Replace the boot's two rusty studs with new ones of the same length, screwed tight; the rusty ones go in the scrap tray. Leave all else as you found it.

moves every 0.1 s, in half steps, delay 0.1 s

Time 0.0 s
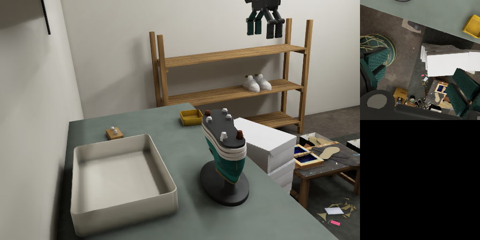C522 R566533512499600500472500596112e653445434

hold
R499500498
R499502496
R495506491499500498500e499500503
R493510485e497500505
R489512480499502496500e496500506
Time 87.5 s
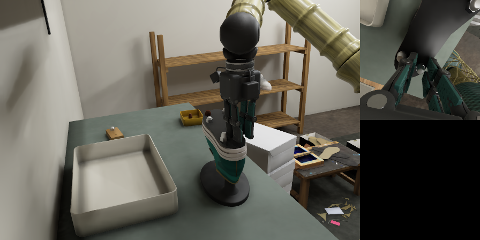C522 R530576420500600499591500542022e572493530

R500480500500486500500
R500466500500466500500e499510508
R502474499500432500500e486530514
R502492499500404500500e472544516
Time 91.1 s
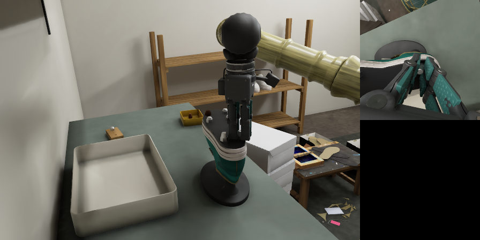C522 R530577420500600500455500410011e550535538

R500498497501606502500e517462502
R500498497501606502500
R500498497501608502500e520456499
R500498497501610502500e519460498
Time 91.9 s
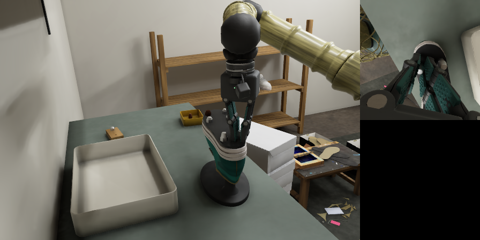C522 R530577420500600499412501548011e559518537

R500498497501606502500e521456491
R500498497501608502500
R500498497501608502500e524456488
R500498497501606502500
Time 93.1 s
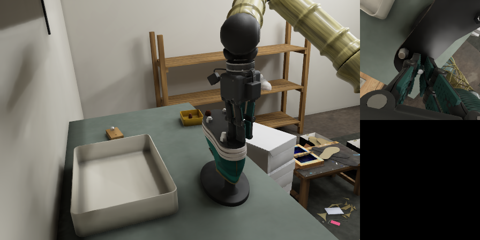C522 R530577420500600499584500555011e573492529

R500498497500530500500
R500498497500530500500
R500498497501530502500e506486492
R502498499500530500500
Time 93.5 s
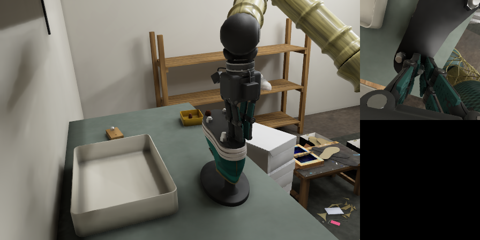C522 R530577420500600499593500536011e575489528

R500500500500496500500
hold
hold
hold
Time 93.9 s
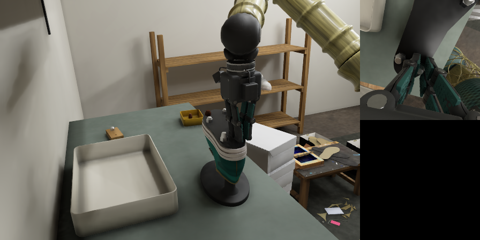C522 R530577420500600500594500533011e575488527

hold
R499500498500498500510
R500500500502496499508
R502500499
R502496499
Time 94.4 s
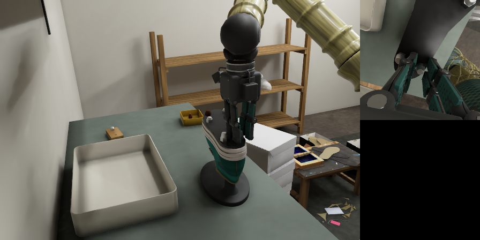C522 R530577420500600500594500534019e575488527

R500478500
R498460504e515496509
R491452523500504500500
R480454551500506500511
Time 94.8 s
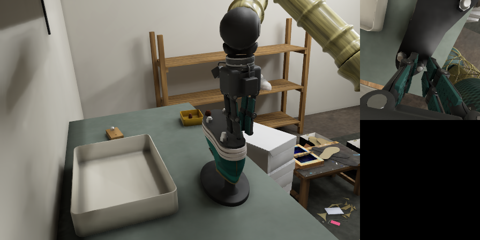C522 R530572421500600500594500535020e577488528

R468466581500510500500e540520558
R462484601500514500500e539536569
R457500611500516500500e539542569
R459508607500514500500e535540562
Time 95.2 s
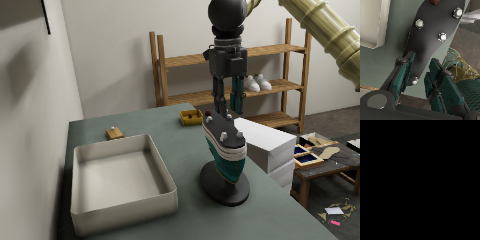C522 R524565437500600500596500527031e585492539

R464510592503514500500e529534548
R470508577503516500500e524526535
R477506558503516500500e518518524
R485504538501514502500
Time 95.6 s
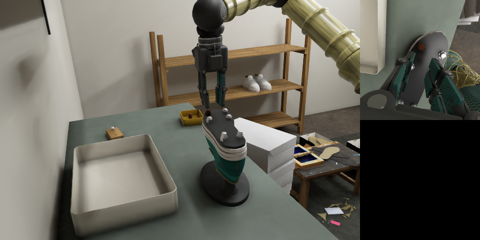C522 R516567458500600499599500516031e592500551

R492502519501508502500
R497500505
hold
hold
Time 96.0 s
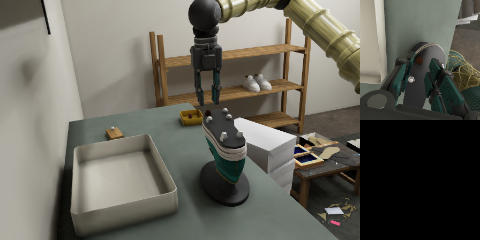C522 R514567464500600500600500510031e594502553

R500510497500500500495
R499520498
R499526498
R500526497
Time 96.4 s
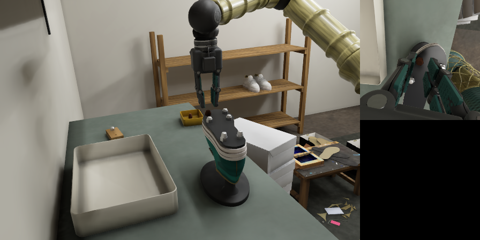C522 R514570463500600500600500510025e594502553

R502524499
R502522499e493510504
R500516500e494510502
R500510500e496506501
